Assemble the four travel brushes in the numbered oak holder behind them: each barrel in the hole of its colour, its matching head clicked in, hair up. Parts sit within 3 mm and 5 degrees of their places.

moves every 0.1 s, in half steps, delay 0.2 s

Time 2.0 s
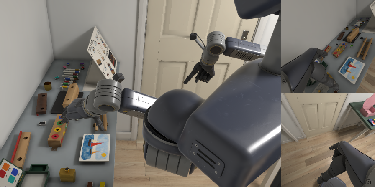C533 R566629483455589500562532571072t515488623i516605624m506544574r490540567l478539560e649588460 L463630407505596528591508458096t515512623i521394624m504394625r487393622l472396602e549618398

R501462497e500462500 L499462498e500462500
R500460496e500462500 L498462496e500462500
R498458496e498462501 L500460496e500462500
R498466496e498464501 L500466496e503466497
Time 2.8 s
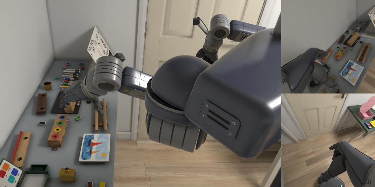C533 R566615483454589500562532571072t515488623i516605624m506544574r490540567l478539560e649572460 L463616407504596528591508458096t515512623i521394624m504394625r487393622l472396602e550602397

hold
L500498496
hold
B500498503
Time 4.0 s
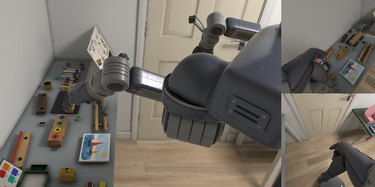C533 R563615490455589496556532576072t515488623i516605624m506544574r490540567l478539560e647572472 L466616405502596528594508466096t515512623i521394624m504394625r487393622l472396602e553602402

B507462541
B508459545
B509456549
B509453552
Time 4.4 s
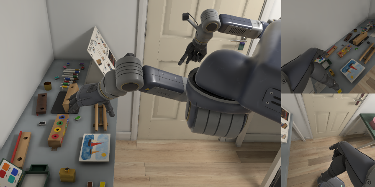C533 R557615499456589491547532583072t515488623i516605624m506544574r490540567l478539560e643572491 L471616403499596528597508478096t515512623i521394624m504394625r487393622l472396602e558602410

B510450555
B511448558
B511445561
L499500498 B511443563
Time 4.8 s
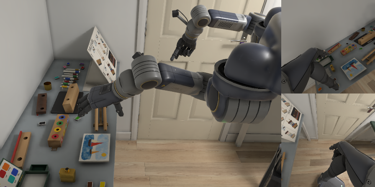C533 R547615511458589483532532589072t515488623i516605624m506544574r490540567l478539560e634572516 L478616402494596528600508494096t515512623i521394624m504394625r487393622l472396602e562602423

B512442565
B513440567
B513438569
B514437570
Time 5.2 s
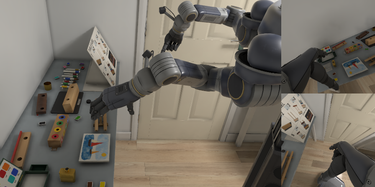C533 R533615522462589475514532594072t515488623i516605624m506544574r490540567l478539560e617572543 L487616402489596526599508514096t515512623i521394624m504394625r487393622l472396602e565602438

B514437571
B514436571
R500498496 B514436572
B514436572
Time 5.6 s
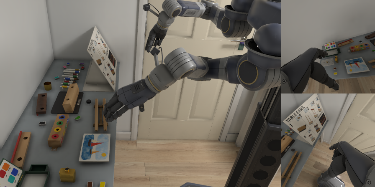C533 R512615532469589467491532594072t515488623i516605624m506544574r490540567l478539560e585572576 L497616404483596522592508538096t515512623i521394624m504394625r487393622l472396602e563602461

B514436571
B513436571
B513437570
B513438569
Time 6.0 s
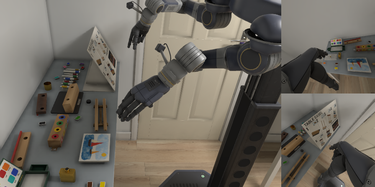C533 R494615536476589461473532591072t515488623i516605624m506544574r490540567l478539560e562572591 L505616407479596519583508555096t515512623i521394624m504394625r487393622l472396602e559602474

B513440567
B513441566
B512443564
B511445562
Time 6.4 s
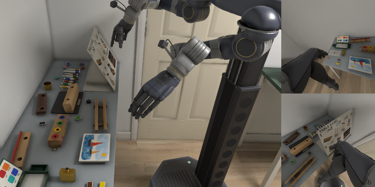C533 R475615536485589457454532583072t515488623i516605624m506544574r490540567l478539560e529572604 L512616413475596514570508571096t515512623i521394624m504394625r487393622l472396602e551602489

B511447559
B510450556
B509453552
B509455549
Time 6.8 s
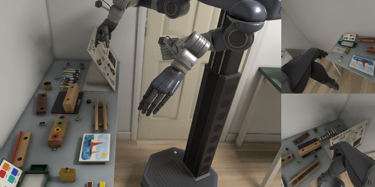C533 R458615533493589455439532573072t515488623i516605624m506544574r490540567l478539560e497572610 L518616419473596509555508583096t515512623i521394624m504394625r487393622l472396602e541602501

B508458546
B507462543
B507465539
B506468535
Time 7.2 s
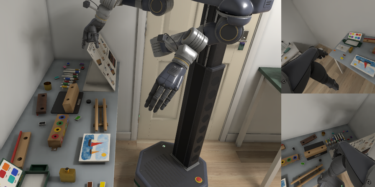C533 R445615528500589455429532563072t515488623i516605624m506544574r490540567l478539560e471572610 L521616424472596505542508590096t515512623i521394624m504394625r487393622l472396602e532602510

B505472531
B504476526
B503480522
B502485517
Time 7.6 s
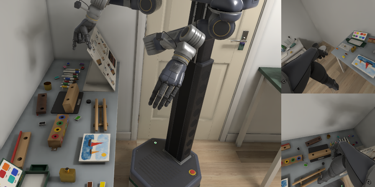C533 R435615523505589455422532554072t515488623i516605624m506544574r490540567l478539560e450572607 L523616429472596501532508595096t515512623i521394624m504394625r487393622l472396602e523602515

B502489513
B501493508
B500496504
hold
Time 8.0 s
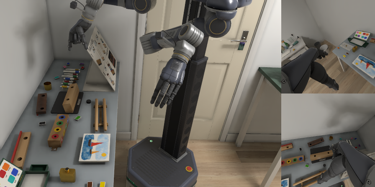C533 R432615521507589455420532551072t515488623i516605624m506544574r490540567l478539560e444572606 L524616430472596500528508596096t515512623i521394624m504394625r487393622l472396602e520602517

hold
hold
hold
hold
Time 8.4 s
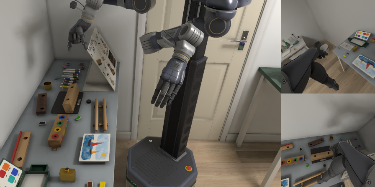C533 R432615521507589455420532551072t515488623i516605624m506544574r490540567l478539560e443572606 L524616430472596500527508596096t515512623i521394624m504394625r487393622l472396602e520602517

Rt500506502i499494502 L483510490496506502500
Rt500512501i499489501 L461522479493512505500
Ri500488501 L440534471488522507500
Rt500511500i500489500 L426542464480532510500
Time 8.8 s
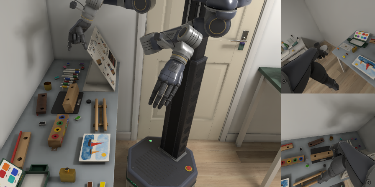C533 R432615521507589455420532551068t515490624i515603625m506544574r490540567l478539560e443572606 L520617429471596499530510595096t515512623i521394624m504394625r487393622l472396602e520602517

Rt500510500i500489500 L425548460476540515500e524544479
Rt500513500i500488500 L427550461474544515500e524544468
Rt500513500i500488500 L430548462472546516500
Rt500511500i500488500 L435548464472546516500
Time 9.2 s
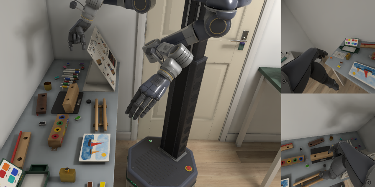C533 R432615521507589455420532551045t515505625i515587626m506544574r490540567l478539560e443572606 L504627421463593495552526581096t515512623i521394624m504394625r487393622l472396602e525610515

Rt500510500i500488500 L438550465472546516500
Rt500509500i500488500 L438550465472546516500e519524436
Rt500509500i500488500 L436556466472546516500e510512426
Rt500510500i500494500 L433560465472546516500e509502414
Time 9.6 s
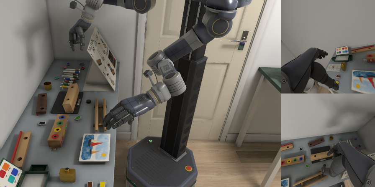C533 R432615521507589455420532551022t515520625i515570626m506544574r490540567l478539560e443572606 L486639412449586492574549547096t515512623i521394624m504394625r487393622l472396602e531621501

Rt500504500i500498500 L435564464476542515500e509494407
Rt501513496i502485495m500500499r500501498l501500498 L438564465479534513500e509484403
Rt500504500i500498500m500500501r500500499l501500499 L452554473484524509500e509482418
Rt501514496i502486495m500500499r500500498l500500498 L466538482490516506500
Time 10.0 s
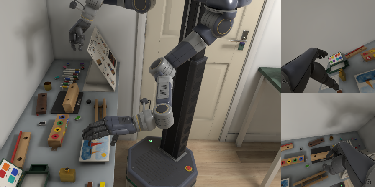C533 R432615521507589455420532551011t515528625i515564626m506544574r490540567l478539560e443572606 L472652406439579495578560516096t515512623i521394624m504394625r487393622l472396602e533621486

Rt499496502i499506502m500500501r500500501l500500501 L483520490493508505500
Rt499497501
Rt499494502
hold
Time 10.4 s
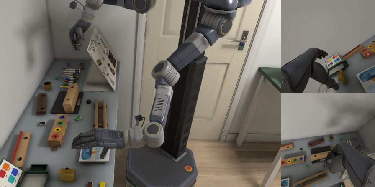C533 R432615521507589455420532551000t516536623i516556624m506544574r490540565l479539559e443572606 L465659402435576497576565504096t515512623i521394624m504394625r487393622l472396602e535618473

hold
Ri500501500
R504498500
R506498500 L504498500
hold
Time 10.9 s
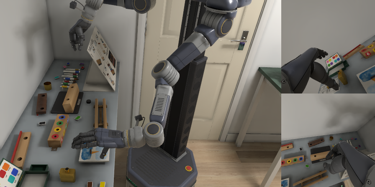C533 R432615521507589455420532551006t515532624i516561625m506544575r490540566l479539560e443572606 L465659402436576497576565504096t515512623i521394624m504394625r487393622l472396602e535618473

L504498500
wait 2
R501500502 L503498501
R496508506501502497500
R485526515503508492500e503500503
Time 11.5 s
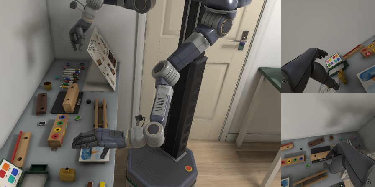C533 R433615521507589455420532551006t515531624i516561625m506544575r490540566l479539560e443572606 L466659402436576497576565504096t515512623i521394624m504394625r487393622l472396602e535618473

R468548527506514484500e506498515
R455568543507520480500e511500521
R446588562508526477500e515506524
R438604585510532476500e517504530
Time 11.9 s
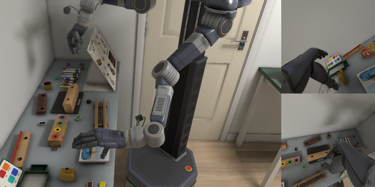C533 R426625527513590458429538560006t515531624i516561625m506544575r490540566l479539560e445572610 L466659402436576497576565504096t515512623i521394624m504394625r487393622l472396602e535618473

R437616609511538476500e519506529 Le500496496
R441622633513540479500e522510532
R451622653513540484500e521506528
R463616670512540488500e524504531
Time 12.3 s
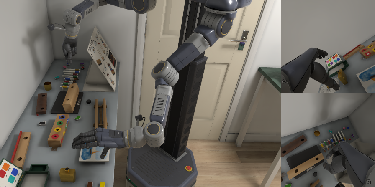C533 R414647546518590460453544577006t515531624i516561625m506544575r490540566l479539560e448574615 L465659402436576497576565504096t515512623i521394624m504394625r487393622l472396602e535618473

R474600676514538492500e522508526
R488582672516534496500e520506522
R499566657517528499500e516504517
R506548632515522500500e512506512
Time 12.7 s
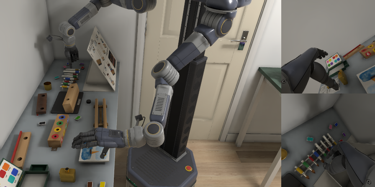C533 R406675588514592465484537591006t515532624i516561625m506544575r490540566l479539560e455576623 L465659402436576497576565504096t515512623i521394624m504394625r487393622l472396602e535618473

R508530596512514502500e508502508
R507514558507508501500e507500506
R504504524e500502500
hold
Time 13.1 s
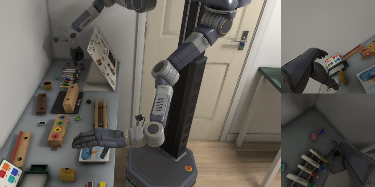C533 R406682610511595471495530595006t515532624i516561625m506544575r490540566l479539560e457576626 L466659402436576497576565504096t515512623i521394624m504394625r487393622l472396602e535618473

hold
hold
R493508494500504511500e505516502
R485518489500506520500e514532507
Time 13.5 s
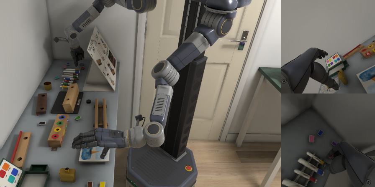C533 R406683612510595471496529595006t515532624i516561625m506544575r490540566l479539560e458576626 L466659402436576497576565504096t515512623i521394624m504394625r487393622l472396602e535618473

R486524487500506520500
R486524488500504515500
R491520493
R498516494
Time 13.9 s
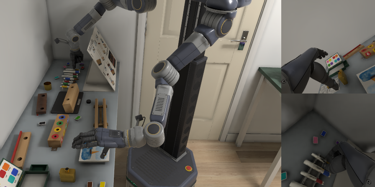C533 R403687610498596471496529596006t515532624i516561625m506544575r490540566l479539560e460581627 L466659402436576497576565504096t515512623i521394624m504394625r487393622l472396602e535618473

hold
R502500499
Rt500504500i500497500
Rt500505500i500496500
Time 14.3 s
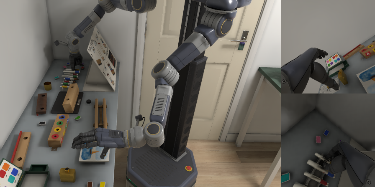C533 R401690609496596471496529596006t515532624i516561625m506544575r490540566l479539560e459584625 L465659402436576497576565504096t515512623i521394624m504394625r487393622l472396602e535618473

Rt500505500
Ri500496500
Rt500504499i500497499m500500499l500500499
Rt501508497i501493497m500500497r500500497l500500498
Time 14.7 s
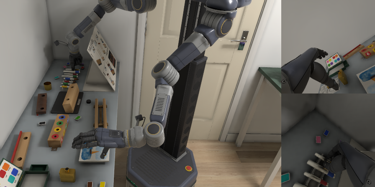C533 R401690609496596471496529596002t515535625i516559626m506544574r490540566l479539560e459584625 L466659402436576497576565504096t515512623i521394624m504394625r487393622l472396602e535618473

Rt501511496i502489496l501500497
Rm500500497r500500497
Rt501511497m500500497r500500497l501501497
Rm500500497r500500497
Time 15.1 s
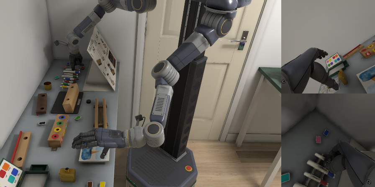C533 R401690609496596471496529596000t515536624i516558625m506544572r490540564l479539558e459584625 L466659402436576497576565504096t515512623i521394624m504394625r487393622l472396602e535618473

Rm500500497l501501498
R503494501m500500497r500500497l500500498
R503474503
R505450502501498502500m500500497r500501497l500500498
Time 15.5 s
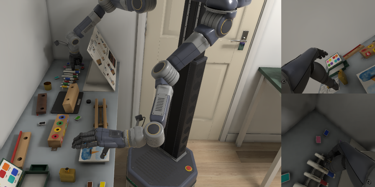C533 R401690609496596471496529596000t515536624i516558625m506544569r490540561l479540555e459584625 L466659402436576497576565504096t515512623i521394624m504394625r487393622l472396602e535618473

R505424487504486500500e504444514
R509408464508474499500m500500497r500501498l500501498e493430503
R513410438511464500500e484430492
R515418418513456501500e477434477
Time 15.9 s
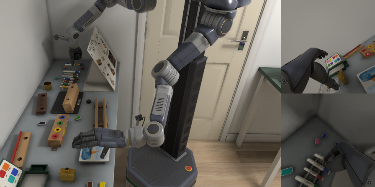C533 R402678607498596473489527596000t515536624i516558625m506544566r490541558l479540553e460577628 L466659402435576497576565504096t515512623i521394624m504394625r487393622l472396602e535618473

R513430408515450500500m500501498r500501499l500501499
R515442407517448499500
R514450409518448501500
R515458411518450501500r499502499e463466444
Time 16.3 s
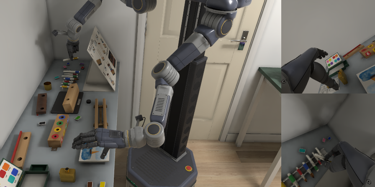C533 R405661589505599485456516588000t515536624i516558625m506545563r490541557l478541551e456562624 L466659402436576497576565504096t515512623i521394624m504394625r487393622l472396602e535618473

R516464413520450500500
R516468413520448500500
R515472416519448503500
R515476418519450505500
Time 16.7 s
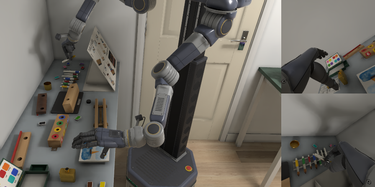C533 R408651568507600505422503562000t515536624i516558625m506546562r490543556l478542551e446554609 L466659402436576497576565504096t515512623i521394624m504394625r487393622l472396602e535618473

R514478420521450504500e473506442
R515478422521450504500e477508440
R517482421522452506500
R517484421522452506500
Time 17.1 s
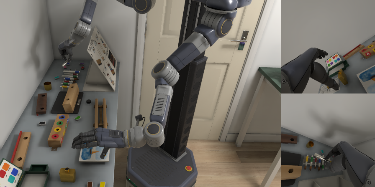C533 R410646550499598522404493527000t515536624i516558625m506546562r490543556l478542551e441553596 L465659402436576497576565504096t515512623i521394624m504394625r487393622l472396602e535618473

R517486421521450509500
R515488422522450510500e491494426
R515490422524452510500e495492420
R517490421522454510500e499500425
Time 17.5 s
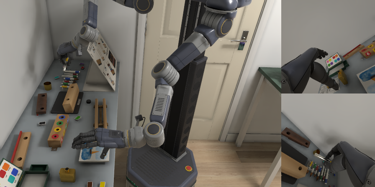C533 R412643533482592535402485488000t515536624i516558625m506546562r490543556l478542551e437552580 L466659402436576497576565504096t515512623i521394624m504394625r487393622l472396602e535618473

R516492419522452512500e498520438
R517496421523452514500e498528444
R516498419521452515500e500534452
R516502419521454515500e502530449
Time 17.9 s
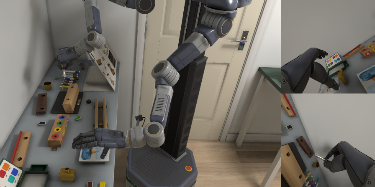C533 R414642517463584541412483455000t515536624i516558625m506546562r490543556l478542551e437553569 L466659402436576497576565504096t515512623i521394624m504394625r487393622l472396602e535618473

R517504417522454517500e503536451
R516506413521454519500e507536449
R517512411520454522500e508540453
R515516407520454522500e510550457
